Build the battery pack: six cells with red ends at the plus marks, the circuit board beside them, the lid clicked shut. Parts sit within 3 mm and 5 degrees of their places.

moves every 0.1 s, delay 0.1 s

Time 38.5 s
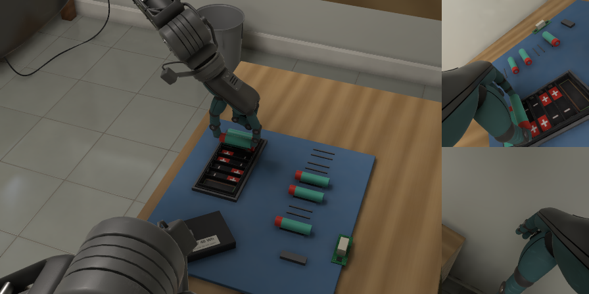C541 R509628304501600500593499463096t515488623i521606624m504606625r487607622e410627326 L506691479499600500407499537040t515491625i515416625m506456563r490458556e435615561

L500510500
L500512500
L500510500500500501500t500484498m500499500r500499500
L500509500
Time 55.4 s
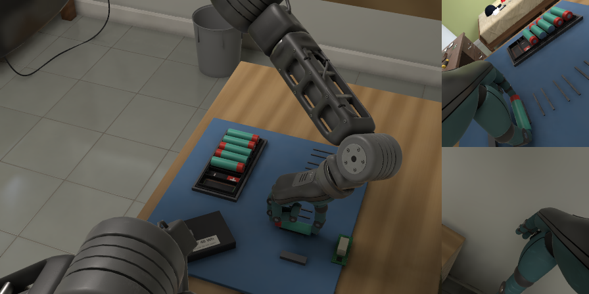C541 R509628304501600500593499463096t515488623i521606624m504606625r487607622e410627326 L531700432499600501593501462040t515491624i515416625m506457571r490459563e512622491

L499484501500497500500t501483499m500500497
L495480506500486500500m500500497r500500497e502498525
L490481512500473500500
L487485516500463500500m500500497r500499497
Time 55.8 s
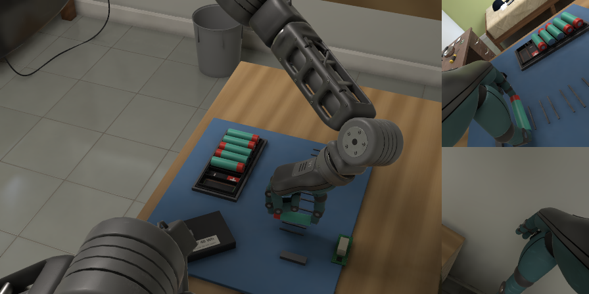C541 R509628304501600500593499463096t515488623i521606624m504606625r487607622e410627326 L529694433500600500597500474039t515491625i515416626m506457568r490459560e513621495

L485490515500458501500
L485494514500456501500m500500497r500499498
L486495515500456500500
L486496516500456500500m500499498r500499499
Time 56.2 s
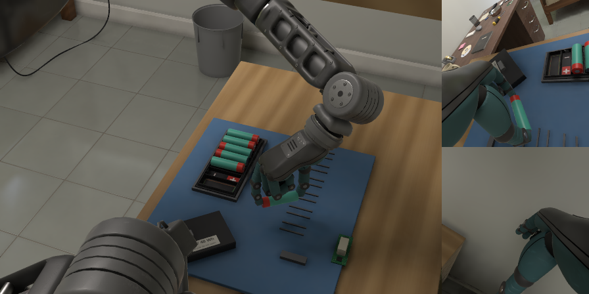C541 R509628304501600500593499463096t515488623i521606624m504606625r487607622e410627326 L523690440500600501594500533039t515491625i515416626m506457565r490458557e507624516

L485497516499456500500
L485499515499456500500
L485499515500456500500
L485500515500456501500
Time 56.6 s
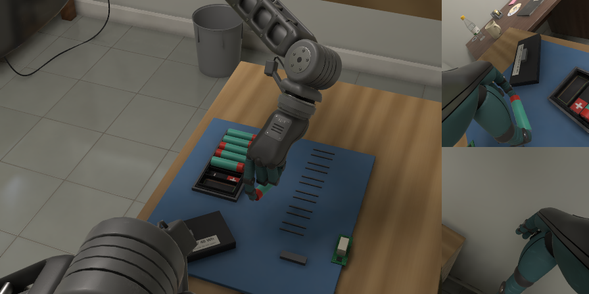C541 R509628304501600500593499463096t515488623i521606624m504606625r487607622e410627326 L517689446500600500557499582040t515491625i515416626m506456563r490457556e494623538

L485500515499456500500
L484500515499456500500
L484500515499456500500
L484502514499456500500e448502516
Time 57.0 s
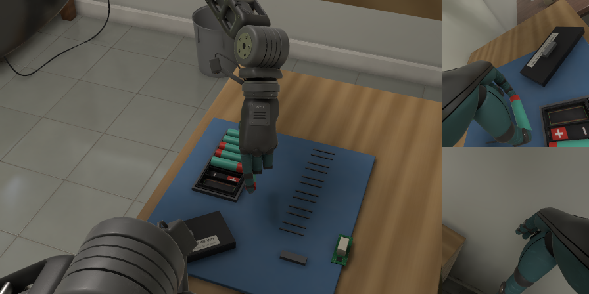C541 R509628304501600500593499463096t515488623i521606624m504606625r487607622e410627326 L511688452500600501498499600040t515491625i515416626m506456563r490457556e481617554

L484503514500455500500e432515504
L484503514500455501500e418522491
L485504516500455500500
L486505516501458500500
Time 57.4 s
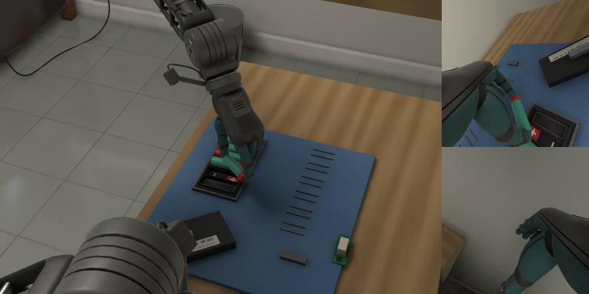C541 R509628304501600500593499463096t515488623i521606624m504606625r487607622e410627326 L505689458499600499440500580040t515491625i515416626m506456563r490457556e455621558

L487506515501462500500
L491505511501470500500
L493504508501479501500
L496503503501489501500
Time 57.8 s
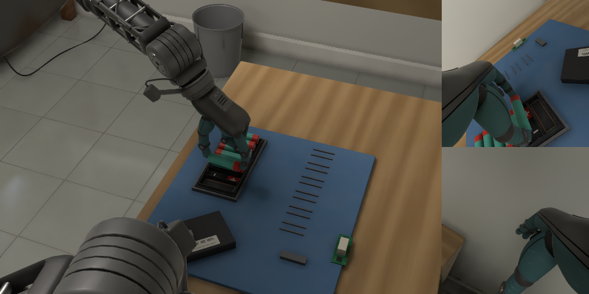C541 R509628304501600500593499463096t515488623i521606624m504606625r487607622e410627326 L501690463500600500410500543040t515491625i515416626m506456563r490457556e423626544

L499501501501496500500
hold
hold
hold
hold
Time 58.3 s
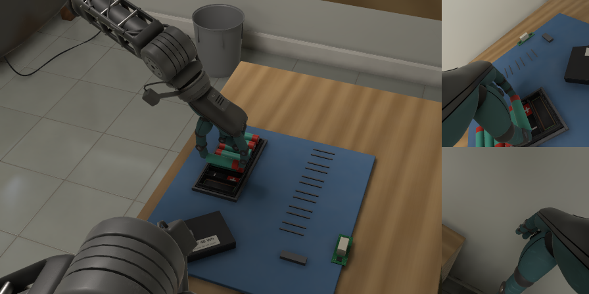C541 R509628304501600500593499463096t515488623i521606624m504606625r487607622e410627326 L500691464500600500407499537040t515491625i515416626m506456563r490457556e418627540

L500501499
hold
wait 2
L500505499
L500509499
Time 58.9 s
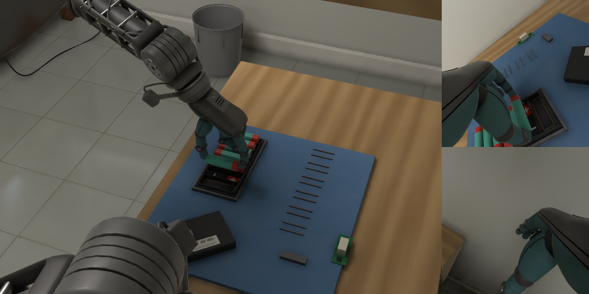C541 R509628304501600500593499463096t515488623i521606624m504606625r487607622e410627326 L500691464499600500407499537040t515491625i515416626m506456563r490457556e418627540

L500511499499500499500
L500509500
L500508500
L500506500t501487499i501512499
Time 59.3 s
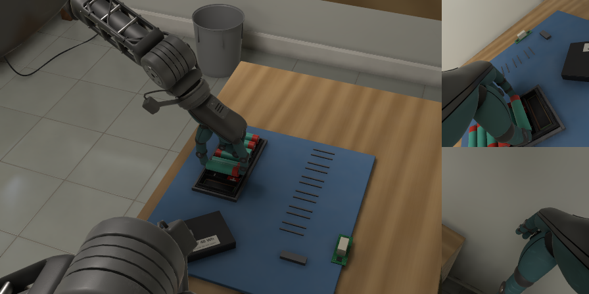C541 R509628304501600500593499463096t515488623i521606624m504606625r487607622e410627326 L500695463500600500407500537040t515491625i515416626m506456563r490457556e417627539

L500504499t500496500i500504500
L500502500t500501500i500499500
L500501500t500503500i500497500
Lt500505500i500495500
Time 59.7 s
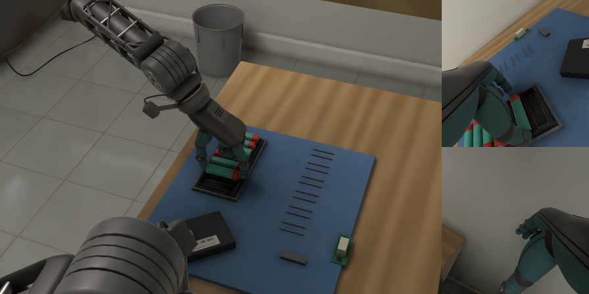C541 R509628304501600500593499463096t515488623i521606624m504606625r487607622e410627326 L500697463500600500407501537042t515492625i515415626m506456563r490457556e417628538

Lt500507500i500492500m500501505r500502504
Li500494500m500500506r500501505
Lt500503500m500500506r500501505
Lm500500506r500501506
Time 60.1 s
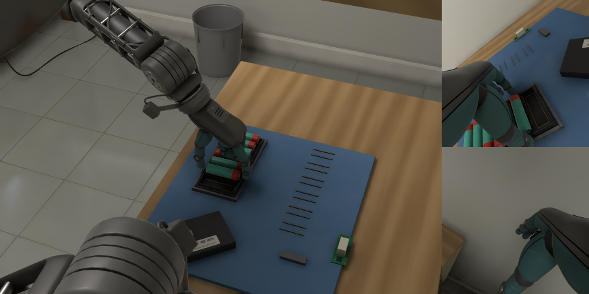C541 R509628304501600500593499463096t515488623i521606624m504606625r487607622e410627326 L500697463500600500407500537052t515499625i515407626m506456568r490459560e417628538

Lm500500505
Lm500500504
L500499501
Lr500500501
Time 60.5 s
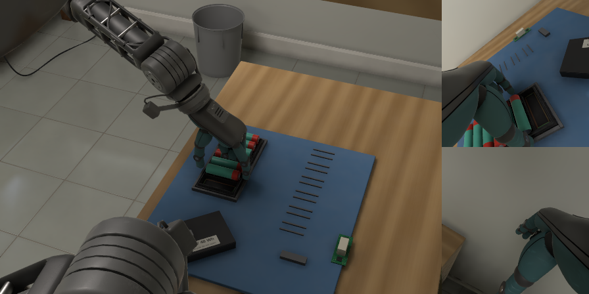C541 R509628304501600500593499463096t515488623i521606624m504606625r487607622e410627326 L500697463500600500407500537053t515499625i515407626m506456573r490460565e417628538

hold
hold
L500492499
L498485500500500501500
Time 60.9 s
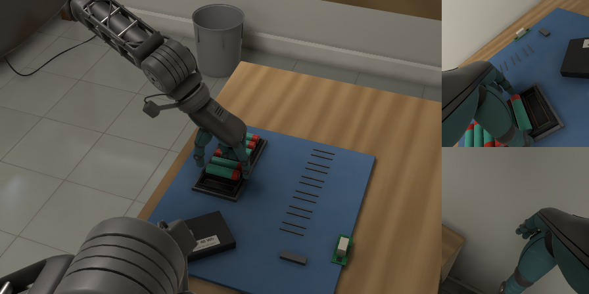C541 R509628304501600500593499463096t515488623i521606624m504606625r487607622e410627326 L500697464500600500407500537053t515499625i515407626m506456574r490460566e417627538

L486485505501500503500
L475491511502500505500e488484513
L472497511502500505500e488483512
L479501509502500504500
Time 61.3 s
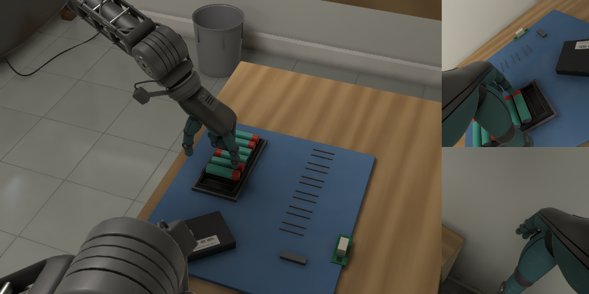C541 R509628304501600500593499463096t515488623i521606624m504606625r487607622e410627326 L495692466497600501407497537053t515499625i515407626m506456574r490460566e415624541

L489501504
L496501501
hold
hold
L500507499
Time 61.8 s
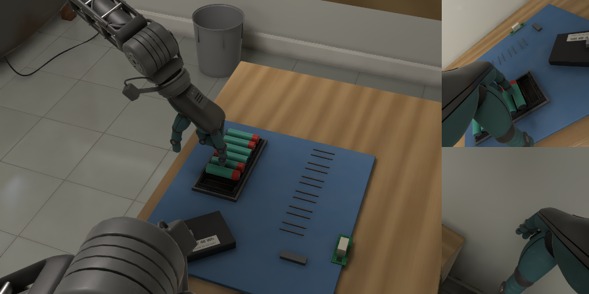C541 R509628304501600500593499463096t515488623i521606624m504606625r487607622e410627326 L489692468493600503407493537053t515499625i515407626m506456574r490460566e412620543

L500515499
L501518499
L500515501
L498503502i501499500
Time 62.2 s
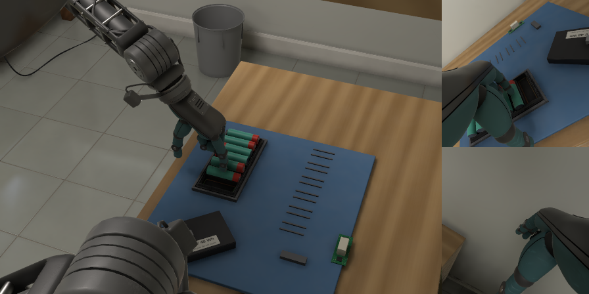C541 R509628304501600500593499463096t515488623i521606624m504606625r487607622e410627326 L490695467494600502407494537052t515499625i514408626m506456574r490460566e412621542

L497492505
L502489512
L508492518i500501500
L506504515
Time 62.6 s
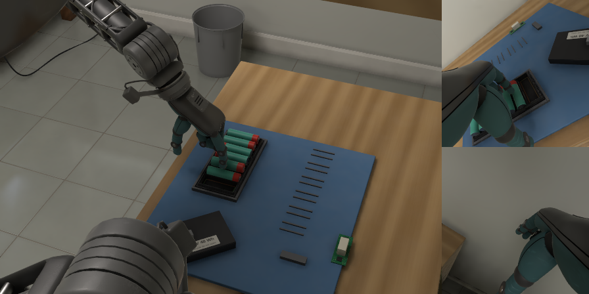C541 R509628304501600500593499463096t515488623i521606624m504606625r487607622e410627326 L490693469494600502407493537053t515499625i515407626m506456574r490460566e412620544

L502512506
L499516500
L499514500
L498503502
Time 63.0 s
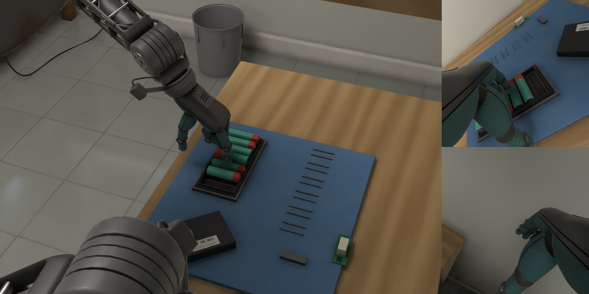C541 R509628304501600500593499463096t515488623i521606624m504606625r487607622e410627326 L492695473494600502407494537052t515499625i514408625m506456574r490460566e414619546

L498492504
L503489511i501499500
L507492517
L506504515
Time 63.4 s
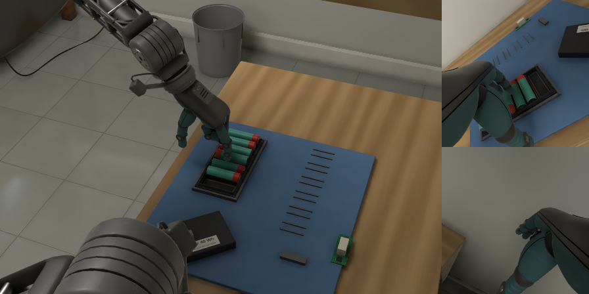C541 R509628304501600500593499463096t515488623i521606624m504606625r487607622e410627326 L492693474494600502407493537053t515499625i515407625m506456574r490460566e414618548

L502512506
L500516500i499500500e504504498
L499514500e503504498
L498503501e502501501
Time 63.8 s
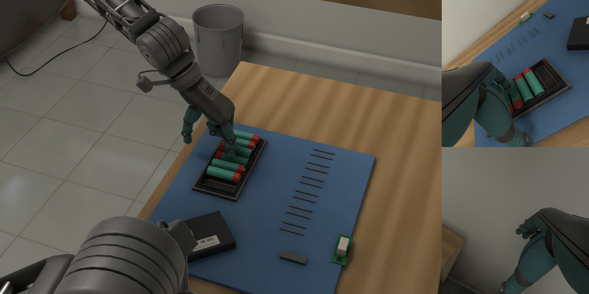C541 R509628304501600500593499463096t515488623i521606624m504606625r487607622e410627326 L494695478494600502407494537052t515499625i515409625m506456574r490460566e416617550

L497492503
L502489511
L507492518
L506504515
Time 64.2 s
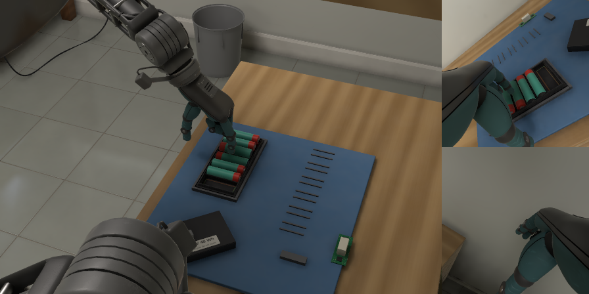C541 R509628304501600500593499463096t515488623i521606624m504606625r487607622e410627326 L493694479494600502407494537053t515499625i515407625m506456574r490460566e416615552

L502512506
L500516500
L499514500i501501500
L498503501
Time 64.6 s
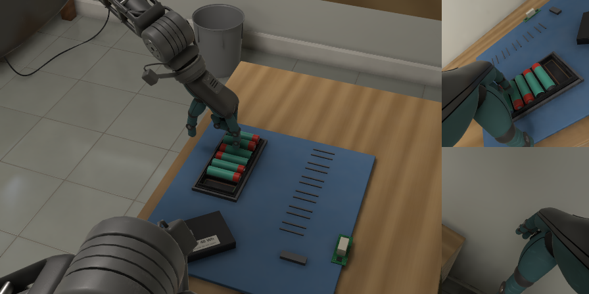C541 R509628304501600500593499463096t515488623i521606624m504606625r487607622e410627326 L496695483494600502407494537053t515499625i514407625m506456574r490460566e417614553

L497492503
L502489510
L507492518
L507503515
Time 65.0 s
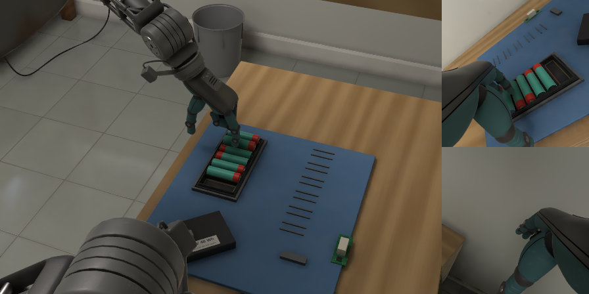C541 R509628304501600500593499463096t515488623i521606624m504606625r487607622e410627326 L496693485494600502407493537053t515499625i515407625m506456574r490460566e418612555

L502512506
L499516500
L499515500
L498502501
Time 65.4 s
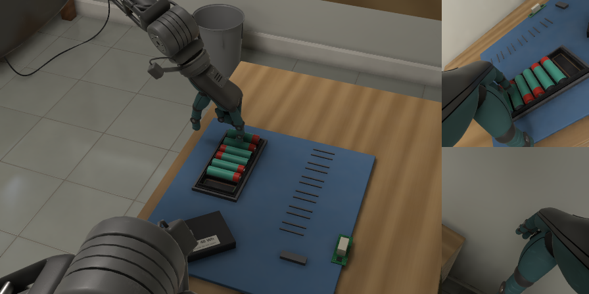C541 R509628304501600500593499463096t515488623i521606624m504606625r487607622e410627326 L498695488494600502407494537052t515499625i515408625m506456574r490460566e419611556

L497492503i500497501e505494507
L502489511
L508492518
L506503515i500501500
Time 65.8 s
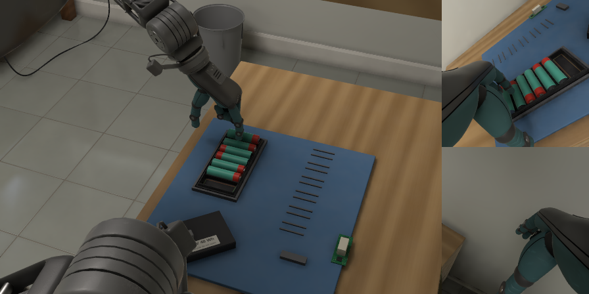C541 R509628304501600500593499463096t515488623i521606624m504606625r487607622e410627326 L498693490494600502407493537053t515499625i515406626m506456574r490460566e420609559

L502512506
L500516500
L499515500
L497502501
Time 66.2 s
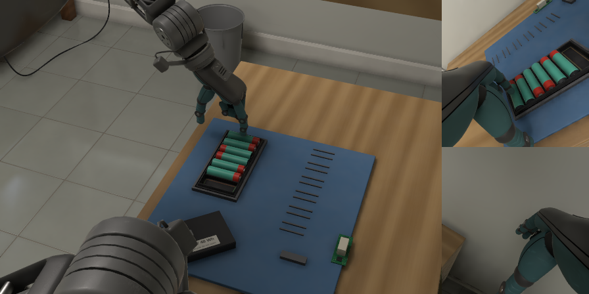C541 R509628304501600500593499463096t515488623i521606624m504606625r487607622e410627326 L500695494494600502407494537052t515499625i515409626m506456574r490460566e422608560

L496492502i501497499
L499490500
L501493500
hold
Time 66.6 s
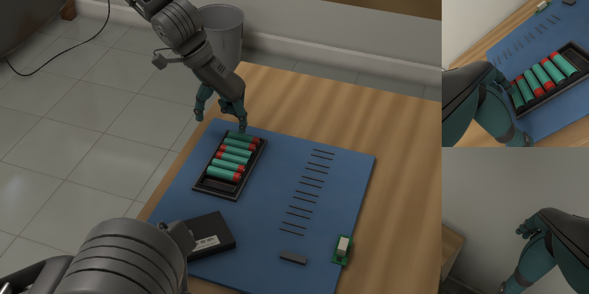C541 R509628304501600500593499463096t515488623i521606624m504606625r487607622e410627326 L499693494494600502407493537053t515499625i515407625m506456574r490460566e421607561

hold
L502493497t500495500i499508501
L505486493500501500500t500489500i499514501
L513484482500506500500i500513500
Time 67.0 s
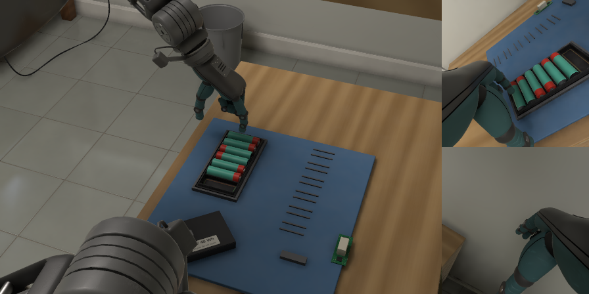C541 R509628304501600500593499463096t515488623i521606624m504606625r487607622e410627326 L500692494493600503407492537051t515499625i515408625m506456574r490460566e422607561

L521487471500511499500t500490500i500510500
L528490461500519499500t500491500
L530494456499525499500t500501500i500501500
L531496456499528499500t501497499i501506499m500500499r500500499
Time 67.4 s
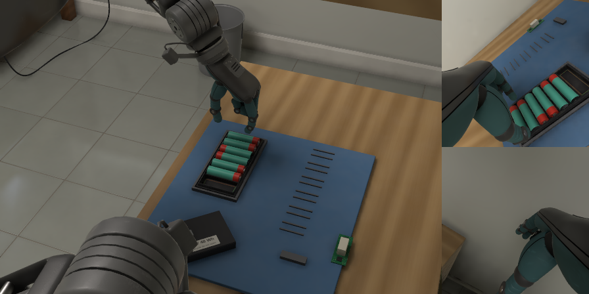C541 R509628304501600500593499463096t515488623i521606624m504606625r487607622e410627326 L507687483494600504414493550031t515486625i515423626m506456574r490460566e436612563

L532498457499528499500t500497500i500503500m500501500r500501500
L531500457499529500500i500502500m500500501r500500501
L532502456498529500500t500498500i500501500m500500501r500500501
L532503456498529500500t501492499i501508499m500500498r500499498
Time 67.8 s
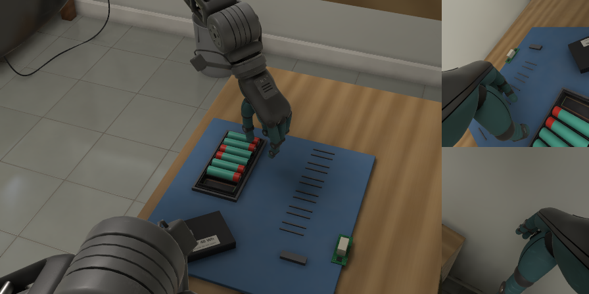C541 R509628304501600500593499463096t515488623i521606624m504606625r487607622e410627326 L519686465497600505440494580026t515483625i515426625m506457574r490460566e465616560

L531504455498528500500t500498500i499500500m500500499r500500499
L531505455498528500500i500498500m500500501e541519458
L531505455498529500500i499496500m500500501r500500501e539518452
L531506456498529500500i500498500
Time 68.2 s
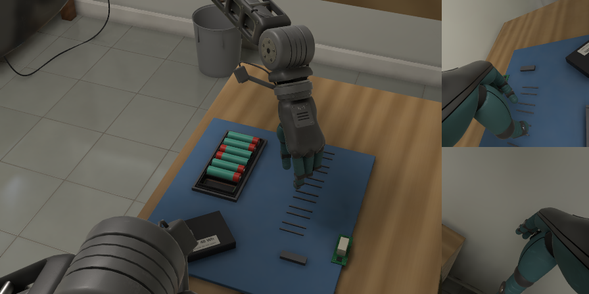C541 R509628304501600500593499463096t515488623i521606624m504606625r487607622e410627326 L532688447499600504477496597022t515479624i515428625m506457574r490460565e485623545

L531507457498528499500t500501500
L529509459498527499500
L526510463498524500500
L520508472499519500500
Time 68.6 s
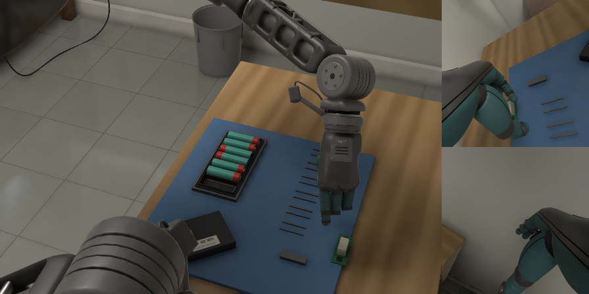C541 R509628304501600500593499463096t515488623i521606624m504606625r487607622e410627326 L544691429500600501517499599024t515480625i515426625m506457574r490460566e500628522

L513507482499513500500
L506505492
L501502498500502500500
L500500501
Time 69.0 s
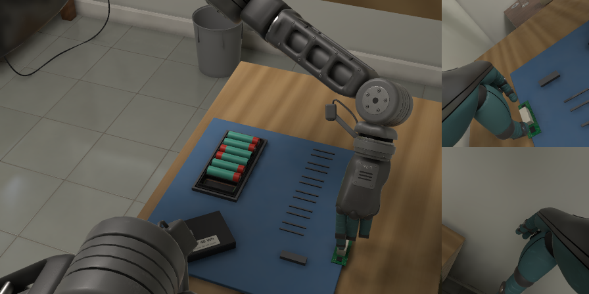C541 R509628304501600500593499463096t515488623i521606624m504606625r487607622e410627326 L550694420499600500536501593024t515480625i515426625m506457574r490460566e506627507

hold
hold
hold
L500507500
L499513500
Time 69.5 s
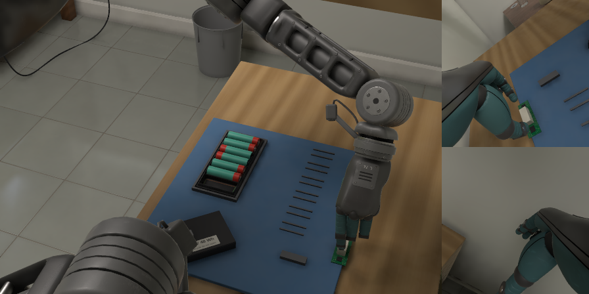C541 R509628304501600500593499463096t515488623i521606624m504606625r487607622e410627326 L550694420499600500537500593024t515480625i515426625m506457574r490460566e506627507

L498515500
L499513500t500494500i500504500
L500509500
L500505500i500504500
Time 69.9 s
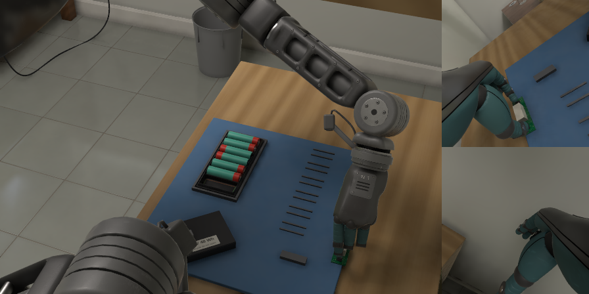C541 R509628304501600500593499463096t515488623i521606624m504606625r487607622e410627326 L550699420499600500537500593021t515478625i515428625m506457574r490460566e505628505

Lt500496500i500504500
Lt500497500i500504500
Lt500500499i500502500
Lt500495499i500504499r500500499
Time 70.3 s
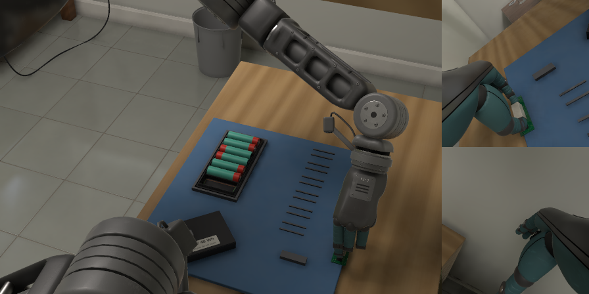C541 R509628304501600500593499463096t515488623i521606624m504606625r487607622e410627326 L550700420499600500537500593014t515473625i515432625m506457574r490460566e505628505

L500499500t501491498i501508498m500500497r500500497
L500491500t501488497i501511497
L497482502500502500500m500500497r500500497
L487476510500509500500m500500497r500500497
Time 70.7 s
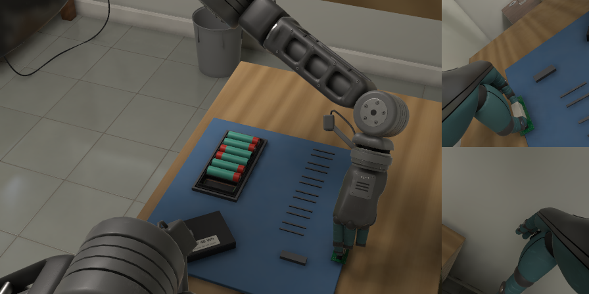C541 R509628304501600500593499463096t515488623i521606624m504606625r487607622e410627326 L550698420499600500537500593011t516471624i515433625m506457571r490460563e505628505

L474477519500518500500m500500497
L464483526500528500500t500491498m500500497r500500497
L459489529500535500500m500500497r500499497
L458493530500538500500
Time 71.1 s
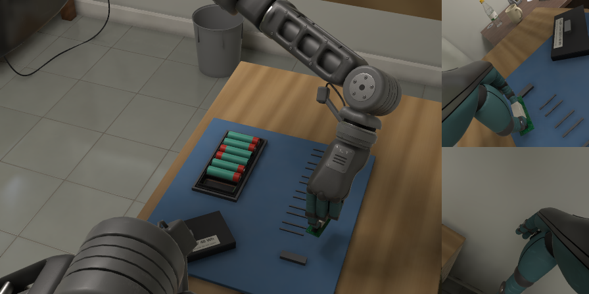C541 R509628304501600500593499463096t515488623i521606624m504606625r487607622e410627326 L539690428500600500562500578011t515471624i515433625m506457568r490459560e505626514

L457497531501538501500m500500497r500499497
L457500531501538501500
L457502530500538501500
L458503530500539501500t501490498m500499498r500499499
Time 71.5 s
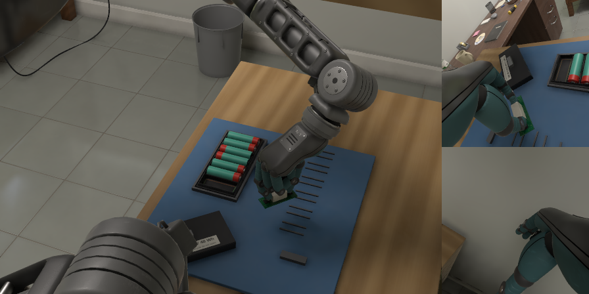C541 R509628304501600500593499463096t515488623i521606624m504606625r487607622e410627326 L522688441500600500593500536011t515471624i515433625m506457565r490458557e504624521

L458505530501538501500
L460507529501536500500
L463508526501533500500
L472507520500526501500
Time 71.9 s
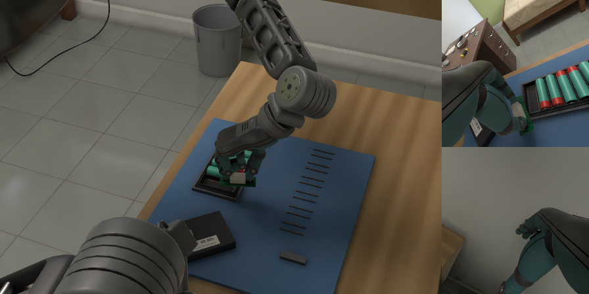C541 R509628304501600500593499463096t515488623i521606624m504606625r487607622e410627326 L505690454500600500599500484012t515471624i515433625m506456563r490457556e503623527

L481506514500518501500
L491504507500509500500
L496502503501503500500
hold
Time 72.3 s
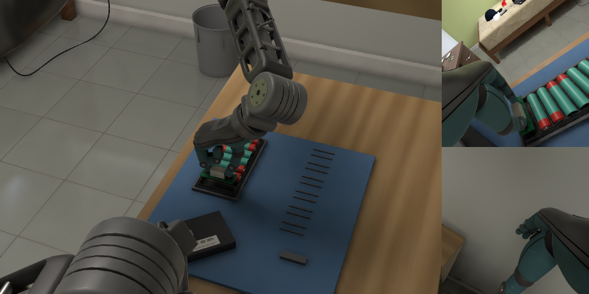C541 R509628304501600500593499463096t515488623i521606624m504606625r487607622e410627326 L498692459500600500593501463012t515471624i515433625m506456563r490457556e502623529

L500499499
L501500499
L501504500
L501509500500501500500
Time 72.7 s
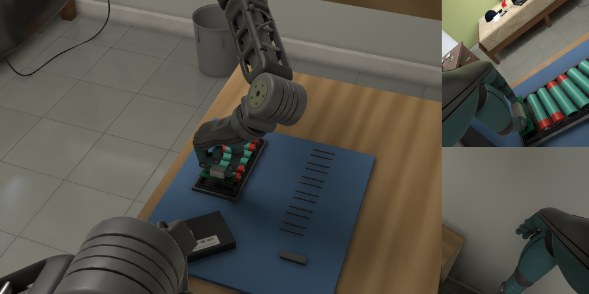C541 R509628304501600500593499463096t515488623i521606624m504606625r487607622e410627326 L498692459499600501593501463012t515471624i515433625m506456563r490457556e502623529

L501510500
L501508500
L500506500
L499506500
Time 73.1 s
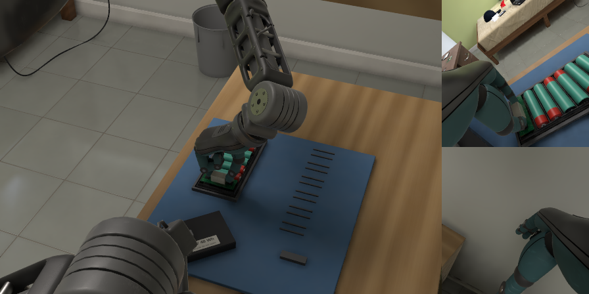C541 R509628304501600500593499463096t515488623i521606624m504606625r487607622e410627326 L499696459499600501592501462012t515471624i515433625m506456563r490457556e502624527

L499505499
L500505500
L501504500
L500503500
